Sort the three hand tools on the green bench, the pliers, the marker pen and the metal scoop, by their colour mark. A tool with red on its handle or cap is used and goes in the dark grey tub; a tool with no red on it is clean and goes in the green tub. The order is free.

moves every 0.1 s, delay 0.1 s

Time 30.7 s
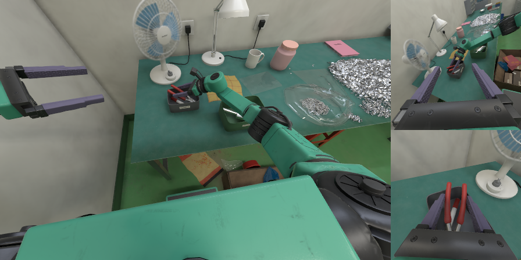C560 R476625380418550528533500594054e555580298 L440554314568537563558525423080e397577220

R501513499
R501506499
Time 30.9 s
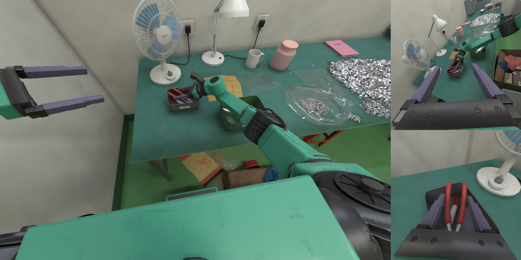C560 R476629381418550529533500594054e552581298 L440554314568537563558525423080e397577220

hold
hold
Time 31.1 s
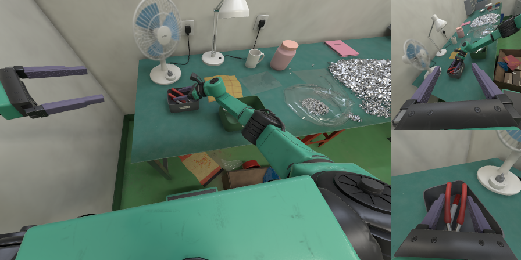C560 R476630381418550529533500594054e551582298 L440554314568537563558525423080e397577220

hold
R501499499500500500514
hold
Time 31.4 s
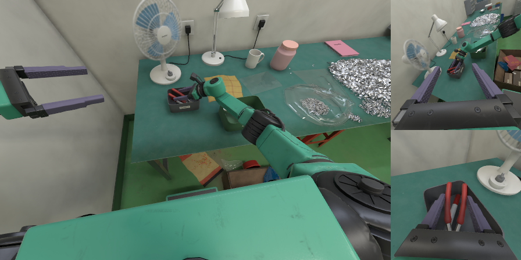C560 R476630381418550529533500594054e551582298 L440554314568537563558525423080e397577220

hold
hold
